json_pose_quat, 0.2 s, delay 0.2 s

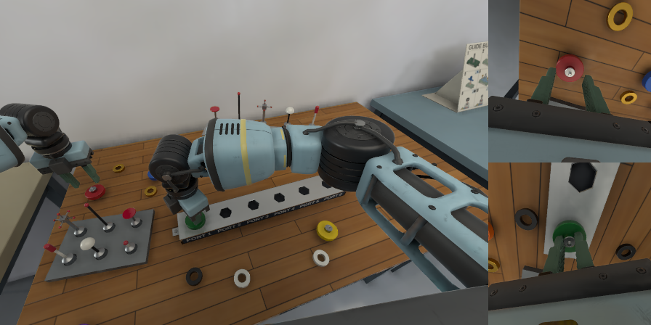R 449 80 54, 0 -1 -100, -82 -57 0, 17. L 604 398 68, 0 -1 -100, 22 -98 1, 43. Base. Head -8 45. Camera 167 -11 518, 70 -10 -71, -14 -99 0
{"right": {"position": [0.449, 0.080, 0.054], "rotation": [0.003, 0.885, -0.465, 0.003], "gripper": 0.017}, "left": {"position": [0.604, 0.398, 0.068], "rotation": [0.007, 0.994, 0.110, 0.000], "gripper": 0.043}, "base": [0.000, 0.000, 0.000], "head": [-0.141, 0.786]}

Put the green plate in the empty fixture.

{"right": {"position": [0.449, 0.080, 0.052], "rotation": [0.006, 0.886, -0.464, 0.004], "gripper": 0.036}, "left": {"position": [0.601, 0.396, 0.055]}}
